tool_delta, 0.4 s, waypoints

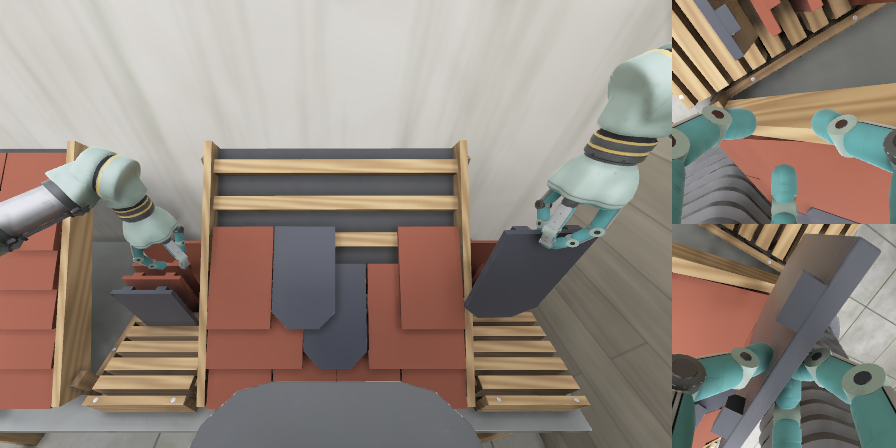R 375 301 290, 1 100 -8, 0 -8 -100, 5, tips 0 -16 146, 5 5 145, -5 6 144. L -389 450 370, 1 100 4, 1 -4 100, 41, tips 0 29 147, 25 -14 147, -25 -14 147. Base. Head 0 42. Camera 1541, 0 67 74, 100 0 0

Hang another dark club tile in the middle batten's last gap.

R326482497491500500520t500527483i471481472m525483476 L609476557503501500501t500500500i500500500m500500500 B500500500 E500500
